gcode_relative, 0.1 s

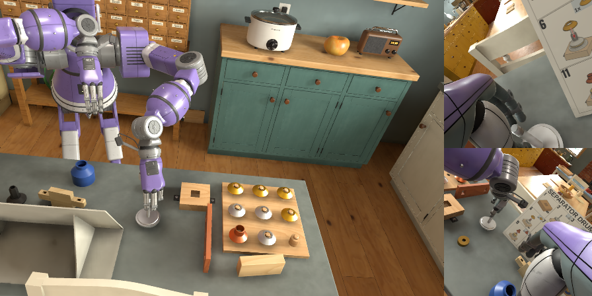R 354 36 265, 0 0 -100, 100 0 0, 96, tips 15 -12 123, 21 106 124, 4 106 125, -13 107 122. L 660 145 94, 0 0 -100, -100 0 0, 28, tips 15 -25 124, 23 -68 125, 6 -69 125, -10 -41 66. Base. Camera 1355 16 888, -70 34 -62, 33 93 14

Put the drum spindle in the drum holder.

T2 G91 G1 X0.0 Y0.0 Z0.0 A0.0 B0.0 C0.0 S19.1
T2 M100 (thumb) 0.0 -2.6 0.0
T2 M100 (index) 0.0 2.1 0.0
T2 M100 (middle) 0.0 2.6 0.0
